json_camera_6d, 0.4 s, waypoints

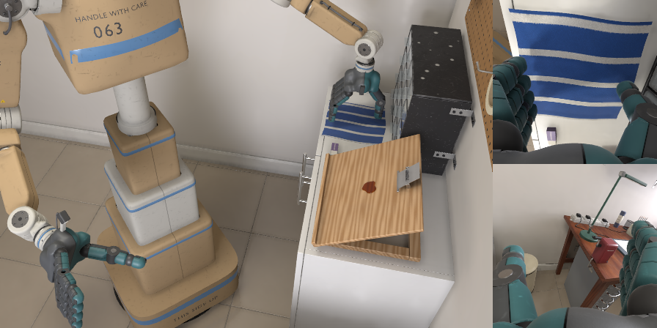R -316 269 1071, 82 46 -34, -53 37 -76, 156, tips 0 -96 181, 43 93 184, 14 93 184, -14 93 184, -43 93 184. L 386 -189 1678, 1 70 71, 99 12 -12, 135, tips 0 80 181, 43 -80 184, 14 -80 184, -14 -80 184, -43 -80 184. Camera 1920, -1 -70 -71
{"right": {"position": [-0.316, 0.269, 1.071], "rotation": [0.224, -0.807, -0.547, -0.527, 0.372, -0.764], "gripper": 0.156, "thumb": [0.000, -0.096, 0.181], "index": [0.043, 0.093, 0.184], "middle": [0.014, 0.093, 0.184], "ring": [-0.014, 0.093, 0.184], "little": [-0.043, 0.093, 0.184]}, "left": {"position": [0.386, -0.189, 1.678], "rotation": [0.169, -0.702, 0.692, 0.986, 0.116, -0.124], "gripper": 0.135, "thumb": [0.000, 0.080, 0.181], "index": [0.043, -0.080, 0.184], "middle": [0.014, -0.080, 0.184], "ring": [-0.014, -0.080, 0.184], "little": [-0.043, -0.080, 0.184]}}

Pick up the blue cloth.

{"right": {"position": [-0.317, 0.267, 1.071], "rotation": [0.221, -0.808, -0.546, -0.528, 0.372, -0.764], "gripper": 0.156, "thumb": [0.000, -0.096, 0.181], "index": [0.043, 0.093, 0.184], "middle": [0.014, 0.093, 0.184], "ring": [-0.014, 0.093, 0.184], "little": [-0.043, 0.093, 0.184]}, "left": {"position": [0.386, -0.172, 1.697], "rotation": [0.168, -0.710, 0.683, 0.986, 0.115, -0.122], "gripper": 0.139, "thumb": [0.000, 0.084, 0.180], "index": [0.043, -0.081, 0.184], "middle": [0.014, -0.081, 0.184], "ring": [-0.014, -0.081, 0.184], "little": [-0.043, -0.081, 0.184]}}
